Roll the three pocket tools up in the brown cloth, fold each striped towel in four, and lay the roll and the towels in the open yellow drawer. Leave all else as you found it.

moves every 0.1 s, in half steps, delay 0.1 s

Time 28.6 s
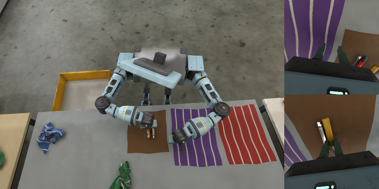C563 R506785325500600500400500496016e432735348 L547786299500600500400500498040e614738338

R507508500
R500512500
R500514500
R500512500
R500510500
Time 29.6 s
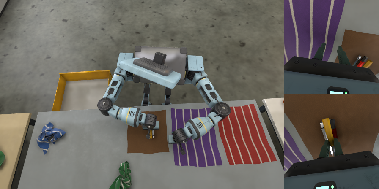C563 R507789324500600500400500497016e433738347 L547785299500600500400500498040e614738338

R500506500
R500512500
R502518499
R502520499
R503518501
R503514501
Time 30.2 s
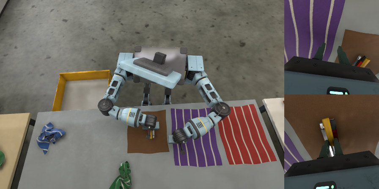C563 R508793324500600500400500497016e433741347 L547785299500600500400500498040e614738338

R500508500
hold
R500500500
hold
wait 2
R500500500498500501506
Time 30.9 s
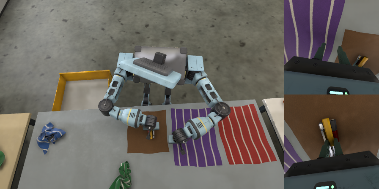C563 R508795324500600500400500497016e433741347 L547785299500600500400500498040e614738338

hold
R500500500500500500511
hold
hold
hold
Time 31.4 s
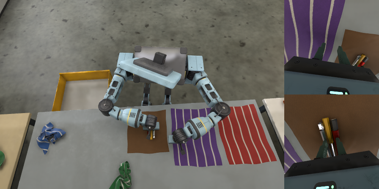C563 R508795324500600500400500497028e433741347 L547785299500600500400500498040e614738338

hold
hold
R500484500500500500503 L497500495501500502497
R501468502500500500506 L492500491
R502458503 L489500490500500500497
R501462509e498474501 L486500490
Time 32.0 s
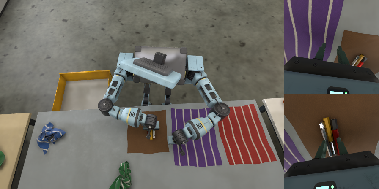C563 R508789325500600500400500497034e433738347 L546785298500600500400500498036e612738337

R505474523e497476502 L485502495
R510486543 L486502500
R519492568 L486500500
R525496586500500500503 L484506501
R530498582 L482506502
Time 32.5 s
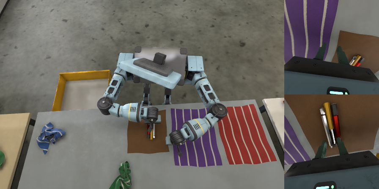C563 R511785339500600499400500497036e434735347 L542786297500600500400500498036e608738336

R537500567 L479506504
R556504545 L465506508
R575510526e575498484 L455508512
R574516513e570500487 L458508512
R558518506 L469510510
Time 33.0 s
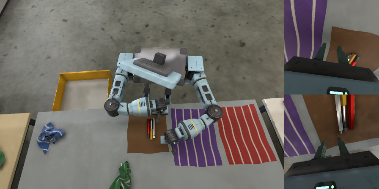C563 R527787350500600500400500497037e449734344 L533788299500600500400500498036e601739334

R530518502 L483514506
R510520501 L496516500
R500520500 L500518500
R500520500 L500518500
R499518498 L500516500e500500500
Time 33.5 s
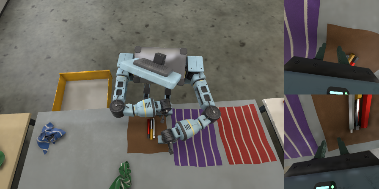C563 R531792351500600500400500497037e453737343 L530792300500600500400500498036e600742334

R500514500 L500512500
L500506500
R498502501
hold
hold
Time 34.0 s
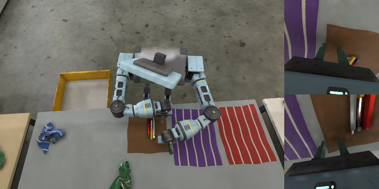C563 R530794351500600500400500497037e452739343 L530794300500600500400500498036e600742334

R502506499 L501506502
R503514498 L503514501
R506518499 L502518499
R504518500 L502516499
R502514499 L500512500
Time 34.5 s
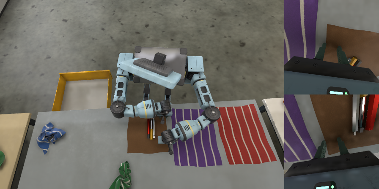C563 R531797350500600500400500497037e453740343 L531797300500600500400500498036e600743334

R499512498 L500510500
R500508500 L500508500
R500506500 L500508500
R500506500 L500506500
L500504500
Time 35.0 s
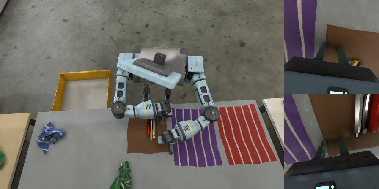C563 R532799350500600500400500497036e453742343 L531799300500600500400500498036e600745334

R500504500500500500497
hold
hold
hold
hold
R496504500501500502496 L500504500500500500493
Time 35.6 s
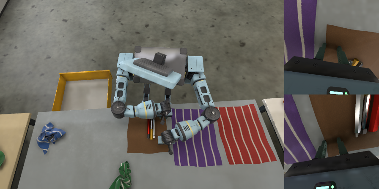C563 R532799350500600499400500497034e453742343 L531799300500600500400500498036e600745334

R493504500501500502490 L497504499500500500490
R493504500 L496504500
R493504500500502500495 L493504500500500500492
R493504500 L493504500
R493504500501500502495 L494504499500500500496
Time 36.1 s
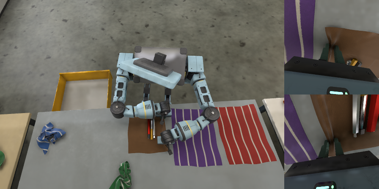C563 R530799350501600500400500498019e452742343 L529799300500600500400500498018e599745334

R493504500 L494504499
R493504500501500502495 L494504499502500499495
R493504500500500500500 L493504500
R493504500500500500497 L494504499500500500497
R493504500 L494504499
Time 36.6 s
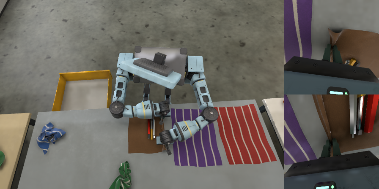C563 R529799350500600500400500497007e451742343 L528799300500600500400500498003e598745333

R494504501 L494504499
R494504501 L493504500
R493504500
hold
L497504499
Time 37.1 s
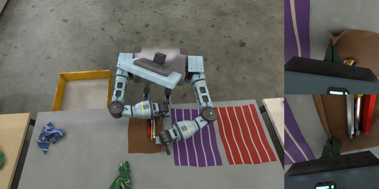C563 R528799350500600500400500497007e449742343 L527799300500600500400500498003e597745333

hold
hold
R494488501501500497500 L494488499
R489472502500500493500 L490474499501500497500
R486464500501500490500 L486464500500500496495
R483462499501500490500e462482507 L481464500500500496500
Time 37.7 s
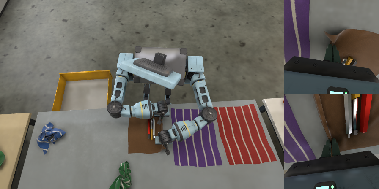C563 R526796350504600500400504497007e445741344 L525796300501600500400501498003e594742333

R478466499500500488500 L478466499500500496500
R476470499500500486500 L473472498500500496500
R471478499500500486500 L468476499500500496500
R469480500500500486500 L468480499500500496500
R467484500500500486500 L468484499501498494500
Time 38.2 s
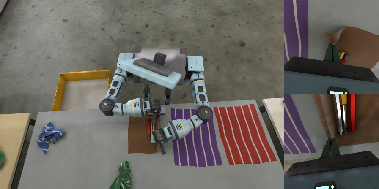C563 R519788350516599500401516497007e431739348 L518788300505600500400505498002e584738332

R464488499502500485500 L466486498500498496500e454482503
R462494500502500485500 L463490497499500494500
R462498500500500486500 L464496499
R464504499499500484500 L464504499500500496500
R466508498499500484500 L466510498500500493500
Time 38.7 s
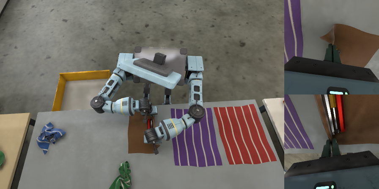C563 R510785350530596501405530497007e414744356 L509785300510600500401510497002e571736334

R465512501500500486500 L464512499
R465514501500500486500 L466514498500500496500
R465520501501500487500 L467520500500500496500
R465524501500500488500 L467524500500500496500
R467524500500500488500e459514544 L468522499500500496500
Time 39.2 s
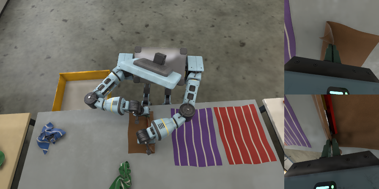C563 R500789349542591501409542498007e401751368 L500790299515599501401515497002e557738337

R474520500501500490500 L476518499498500497500
R486512500 L486512500
hold
hold
hold
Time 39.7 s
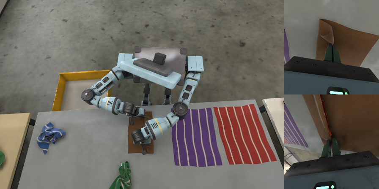C563 R496793349547588501412547498007e396753373 L495793299517599500401517497002e552740339

L500500500502500499500
R498502501 L497500499501500502500
R487506501 L486504500499500510500
R475510502 L476510499499500517500
R477510500499500498500 L478512499499500517500
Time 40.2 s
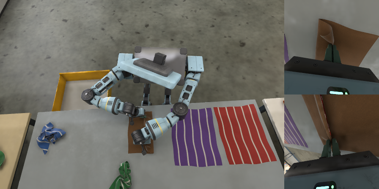C563 R494794349547588501412547498007e394753375 L493793299512599500401512497002e553741339

R483510499 L485510498500500512500
R490510499 L490510499500500507500
R493510500 L493510500499500506500
R496506500
hold
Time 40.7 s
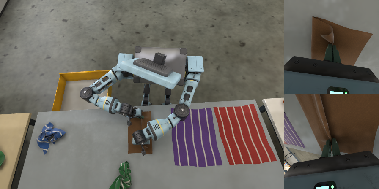C563 R491796349548588501412548498007e392754378 L490796299504600500400504497002e555743338

L497500499501500502500
hold
L500500500
hold
hold
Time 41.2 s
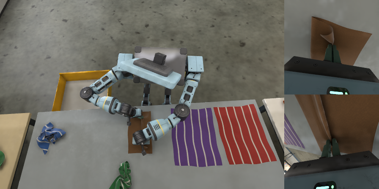C563 R491796349548588501412548498007e392754378 L490796299503600500400503497002e555743338

hold
R498498501500500504506 L497500499499500503510
R496498500501500506512 L494498499499500506517
R493498500500500507500 L493498500499500506500
R490498499500500507509 L491498501500500507512
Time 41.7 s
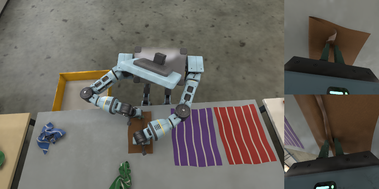C563 R490796349545590501411545498019e393753377 L489796299500600500400500497019e556743338

R489496502500500507500 L488496500
R488494500500500507500 L490496499500500507500
R484494501499500510500 L484494501499500510500
R480492498501500513500 L480492498500500512500
R478488499501500516500 L477488500500500512500
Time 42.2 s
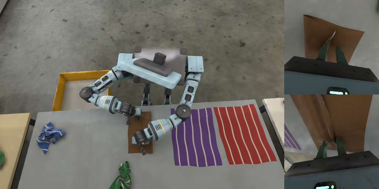C563 R486794349536593501407536498028e393751376 L485794299492600500400492497028e556743337

R480484498501500516505 L478486499499500513505
R486472500499500517500 L485474498499500513500
R491460501500500519505 L490462499501500509507
R494454501501498521500e524458471 L493456500501500509500
R496458500500498519500 L493458500500500507500
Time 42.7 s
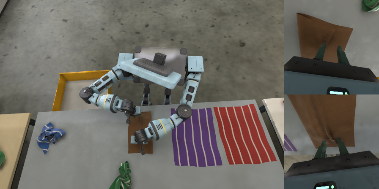C563 R482786349520598500402520497035e397743371 L481786299482598499402482497036e558741337

R497474499500500512500 L497474499500500504500
hold
hold
R500500500 L500500500
R500500500500500500506 L504498500
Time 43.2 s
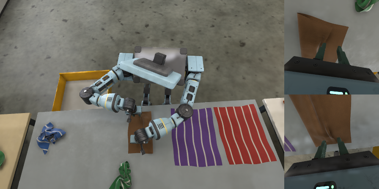C563 R481783349515599500401515497035e399740369 L481783299480598500402480497036e558740337

R502498499499500503500 L525494503499500494500
R502498496499500503511 L549490507499500487503
R503496493499500503500 L573484511500500486500
R503496493500500504505 L589480515502500485500e570480484
R505496492500500504500 L601478517502500485500e579478486
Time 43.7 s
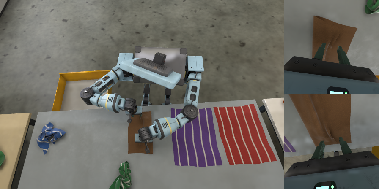C563 R482782348512599500401512497052e400739367 L495780301490600499401490498039e570737334

R506498491500500504506 L603480521502500485500e582484491
R505498490500500504500 L596488525501500487500e582490496
R508500486500500504505 L587494526501500490500
R513502480499500506500 L582494529
R520502476499500506506 L581496532
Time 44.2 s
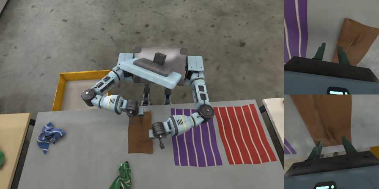C563 R484782344508600500400508497063e405738363 L520776307500600499400500498039e592735333

R525502472500500504500 L581498534
R528504469500500504505 L578498538
R528506466499500506500 L578496541e583498523
R530506465499500506506 L578498541
R531506466499500506500 L576498542
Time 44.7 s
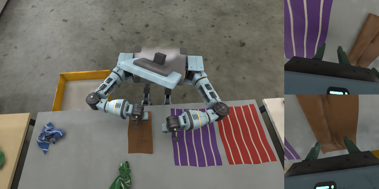C563 R492783336503600500400503497080e415737356 L542775318500600499400500498039e615735338

R528508469500500504503 L574500543
R522506472499500503500 L573498541503500501500
R518508477499500503500 L575498540
R518512479499500503500 L579500543
R517516482 L580500544
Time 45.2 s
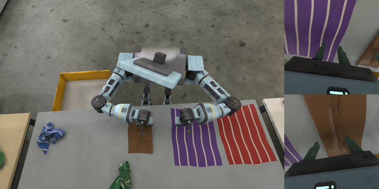C563 R498785329500600500400500497083e424738351 L562775329499600500400499498039e635738350

R512518485 L564500538
R508518490 L542500526
R502516496 L521500511
R502514499
R500514500
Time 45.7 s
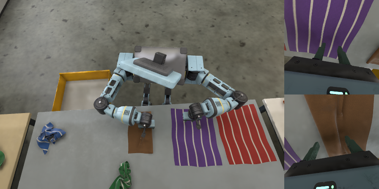C563 R500789327500600500400500497083e426740350 L573776335500600500400500498039e645738358

R500512500
hold
hold
hold
R502508499
R505516497
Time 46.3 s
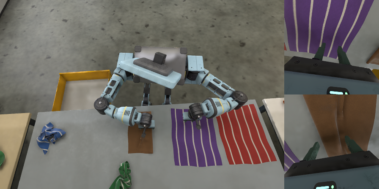C563 R500792326500600500400500497083e426742350 L573776335500600500400500498039e644738357

R505522497e505504497
R505522497 Le501490502
R503520498
R502518499 L500498500
R500516500
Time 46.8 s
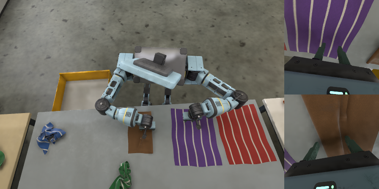C563 R501797326500600500400500497083e427744349 L573776335500600500400500498039e645737358

R500512500
R501508502
hold
R500500500
hold
R500500500500500500494
hold
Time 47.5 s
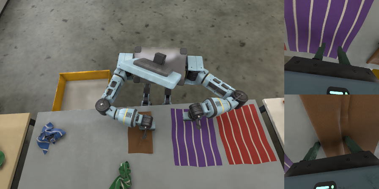C563 R501799326500600500400500497083e427745349 L573776335500600500400500498039e645737358

R500500500500500500494
R500500500500500500496
R500500500500500500494
R500500500500500500494
R500500500500500500494
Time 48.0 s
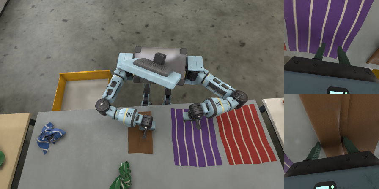C563 R501799326500600500400500497067e427745349 L573776335500600500400500498039e645737358

hold
R500500500500500500494
hold
R496500500500500500494
R493500500
